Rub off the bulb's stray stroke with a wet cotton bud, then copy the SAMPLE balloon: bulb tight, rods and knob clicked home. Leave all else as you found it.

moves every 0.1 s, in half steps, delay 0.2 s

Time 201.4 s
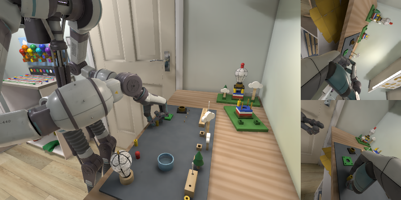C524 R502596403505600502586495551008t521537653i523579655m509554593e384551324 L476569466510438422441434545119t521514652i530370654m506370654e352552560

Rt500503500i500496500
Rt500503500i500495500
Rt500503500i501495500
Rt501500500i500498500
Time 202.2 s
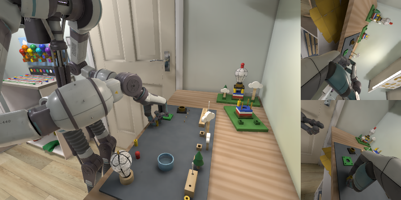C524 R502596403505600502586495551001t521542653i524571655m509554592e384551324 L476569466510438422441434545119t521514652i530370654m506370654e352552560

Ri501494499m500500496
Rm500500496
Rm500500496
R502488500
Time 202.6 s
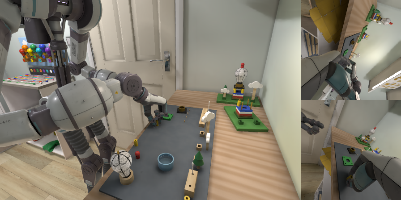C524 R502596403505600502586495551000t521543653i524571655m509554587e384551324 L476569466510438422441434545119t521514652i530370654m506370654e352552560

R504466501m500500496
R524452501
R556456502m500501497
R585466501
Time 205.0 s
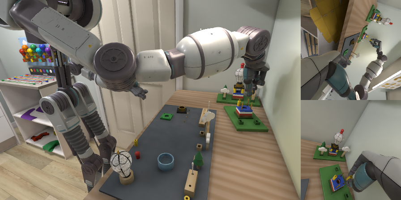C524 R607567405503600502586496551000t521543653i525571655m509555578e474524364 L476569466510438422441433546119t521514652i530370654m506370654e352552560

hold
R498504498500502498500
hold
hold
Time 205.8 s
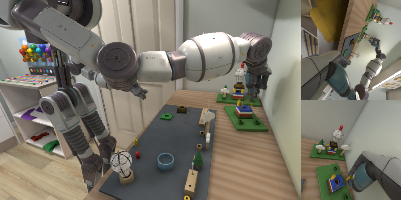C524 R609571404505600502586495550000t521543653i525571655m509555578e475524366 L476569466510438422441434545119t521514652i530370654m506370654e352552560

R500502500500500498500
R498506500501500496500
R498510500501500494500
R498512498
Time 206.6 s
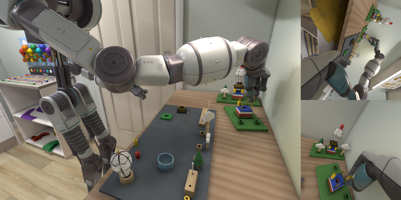C524 R609574404509600503586491550000t522543653i525571655m509555578e473526366 L476568466510438422441434545119t521514652i530370654m506370654e352552560

R500512500
R500512500
R500510500
R500512500
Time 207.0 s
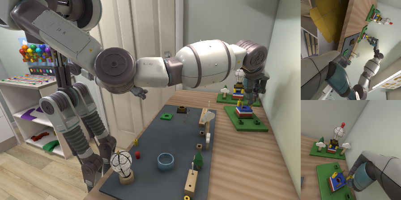C524 R609576404509600503586491550000t522543653i525571655m509555578e472527366 L476569466510438422441434545119t521514652i530370654m506370654e352552560

R500512500
R500512500
R500512500
R500510500
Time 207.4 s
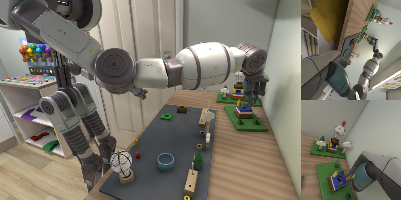C524 R609579404509600503586491550000t522543653i525571655m509555578e472528367 L476569466510438422441434545119t521514652i530370654m506370654e352552560

R500510500
R500512500
R500512500
R500512500
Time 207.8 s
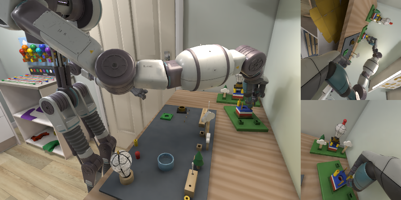C524 R609581404509600503586491550000t522543653i525571655m509555578e472528368 L476568466510438422441434545119t521514652i530370654m506370654e352552560

R500508500
hold
hold
hold
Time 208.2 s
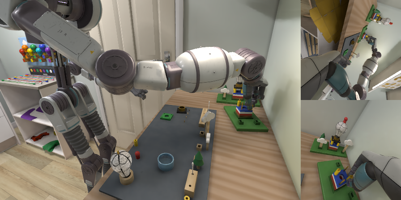C524 R609583404509600503586491550000t522543653i525571655m509555578e472529368 L476569466510438422441434545119t521514652i530370654m506370654e352552560

Rt501503499i500497499
Rt500499500i500499500
Ri500501500
hold
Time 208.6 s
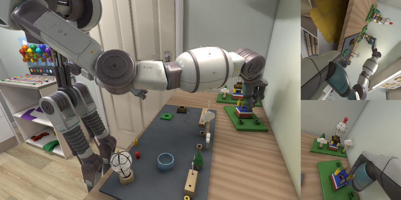C524 R609583404509600503586491550001t522542653i524571655m509555578e472529368 L476569466510438422441434545119t521514652i530370654m506370654e352552560

Rt500499500i500501500
Ri500502500
Rt500495500i499506500m500500501
Rt500494500i499508500m500500502
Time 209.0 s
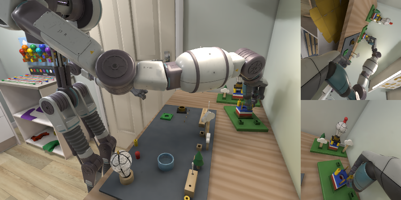C524 R609583404509600503586491550003t521541653i524573655m509555578e472529368 L476569466510438422441434545119t521514652i530370654m506370654e352552560

Rt500496500i499506500m500499509
Rm500499506
Rm500497506
Rm500498505
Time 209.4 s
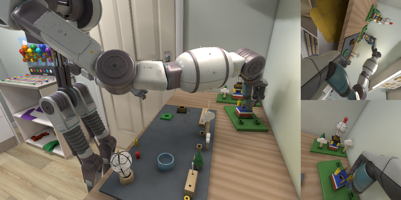C524 R609583404509600503586491550011t521536653i523580655m509554584e472529368 L476569466510438422441434545119t521514652i530370654m506370654e352552560

hold
hold
Rm500501502
hold
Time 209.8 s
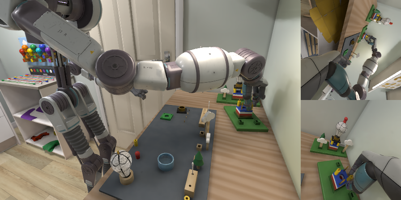C524 R609583404509600503586491550010t521535653i523581655m509552590e472529368 L476569466510438422441434545119t521514652i530370654m506370654e352552560

Rm500501502
Rm500501502
R500486500
R500462500
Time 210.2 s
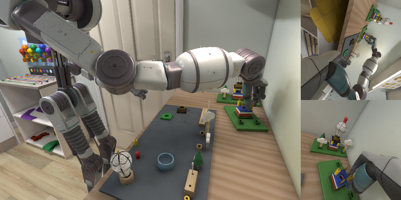C524 R609583404509600503586491550011t521535653i523581655m509553592e472529368 L476569466510438422441434545119t521514652i530370654m506370654e352552560

R488446486500502500500
R467448463500508502500
R441468442502516502500e445524426
R427484426502520502500e428534418
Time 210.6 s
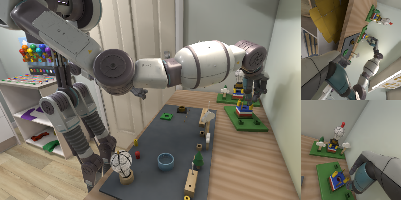C524 R607575402509600502586491549011t521535653i523581655m509554593e472528366 L476568466510438422441434546119t521514652i530370654m506370654e352553560

R422498419502520502500
R420504418502520502500
R422502421502522502500
R420502418500522502500
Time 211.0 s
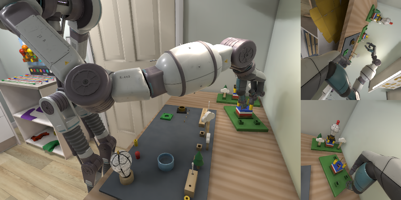C524 R592572387508600502593492537011t521535653i523581655m509554593e458534350 L476569466510438422441433545119t521514652i530370654m506370654e352552560

R420506418500520502500
R420504418500520502500
R420504418502520502500
R420504418502522502500
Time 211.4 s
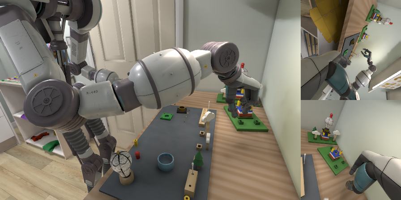C524 R576573371508600501597492522011t521535653i523581655m509554593e440540337 L476569466510438422441434545119t521514652i530370654m506370654e352552560

R422504419499522504500
R422502419499520504500
R422502419500520502500
R420504418500522502500
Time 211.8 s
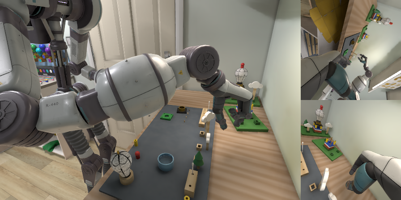C524 R559573354507600500599493507011t521535653i523581655m509554593e422543326 L476569466510438422441434545119t521514652i530370654m506370654e352552560

R420504418500522502500
R422502419500520502500
R422504421500520502500
R422508421500522502500e418474463
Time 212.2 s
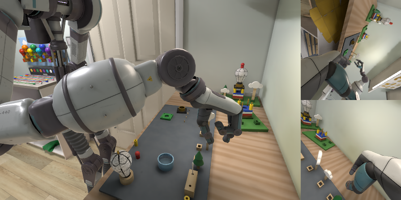C524 R542573337507600499599493492011t521535653i523581655m509554593e404541318 L476569466510438422441434545119t521514652i530370654m506370654e352552560

R422516421502522502500
R424524421500520502500
R433534430500518502500
R447544444500514502500
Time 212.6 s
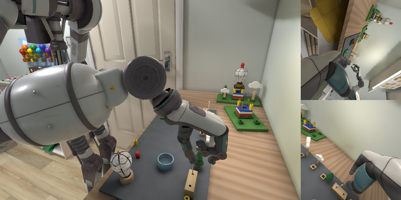C524 R526576320506600499597494477011t521535653i523581655m509554593e386537310 L476569466510438422441433545119t521514652i530370654m506370654e352552560

R465548463500510502500
R484544484
R497532495
hold
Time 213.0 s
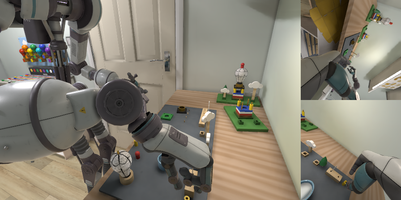C524 R516584310505600498595495468011t521535653i523581655m509554593e374534308 L476569466510438422441433545119t521514652i530370654m506370654e352552560

R500504500
hold
hold
hold
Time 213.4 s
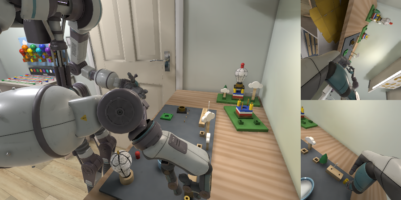C524 R516587310505600498595495468011t521535653i523581655m509554593e373536310 L476568466510438422441434545119t521514652i530370654m506370654e352552560

R500518502
R500536502
R500542502
R500532500
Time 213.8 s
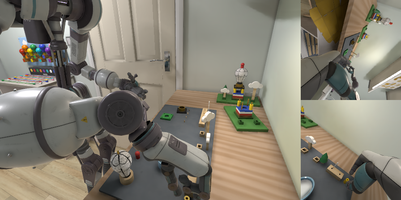C524 R516590310505600498595495468011t521535653i523581655m509554593e373536310 L476568466510438422441434545119t521514652i530370654m506370654e352552560

R500520500
hold
hold
hold
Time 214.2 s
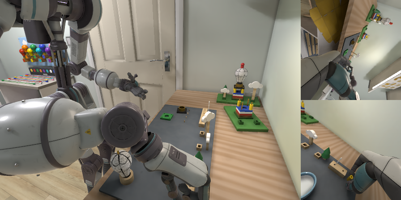C524 R516596310505600498595495468011t521535653i523581655m509554593e373539312 L476569466510438422441434545119t521514652i530370654m506370654e352552560

Rt500501500i500497500
Rt500505500i500494500
Ri500494500
Rt500504500i501494500
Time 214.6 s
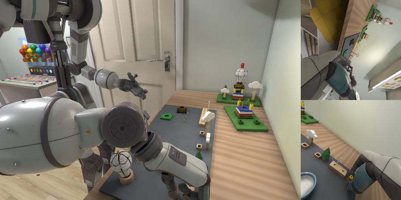C524 R516595310505600498595495468010t521536653i523579655m509554593e373539312 L476569466510438422441434545119t521514652i530370654m506370654e352552560

Rt500504500i501494500
Rt500504500i501494500
Rt500501500
Rt500502499i500495498m500500499
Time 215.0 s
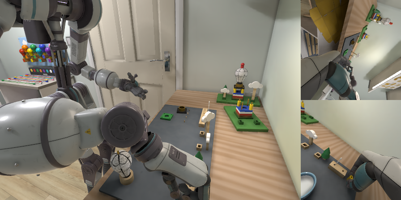C524 R516595310505600498595495468001t521541653i524572656m509554593e373539312 L476569466510438422441434545119t521514652i530370654m506370654e352552560

Rt501506498i501493497m500500496
Rt501508498
Rt501509498i501493498m500500496
Rt501508498m500500496
